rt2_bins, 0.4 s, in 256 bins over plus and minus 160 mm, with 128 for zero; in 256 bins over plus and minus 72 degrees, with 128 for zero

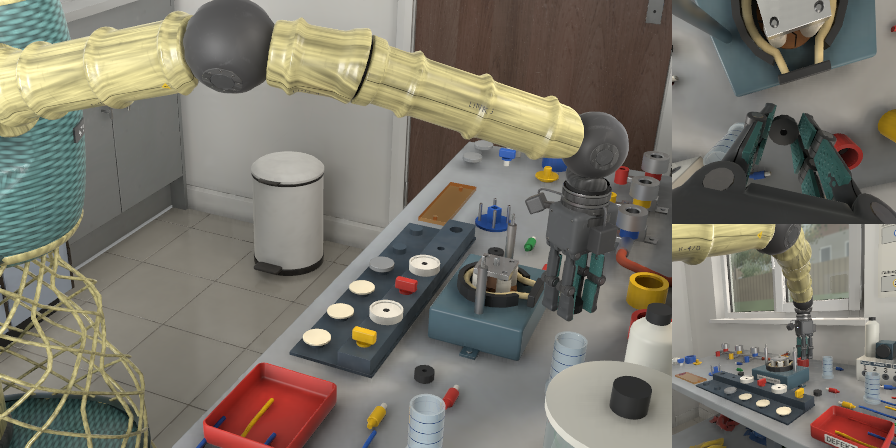R 994 -386 93, 0 0 -100, 84 54 0, 32. Camera 680 -1482 747, -1 90 -45, 100 2 1

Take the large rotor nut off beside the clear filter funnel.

0 136 121 84 128 128 110 198
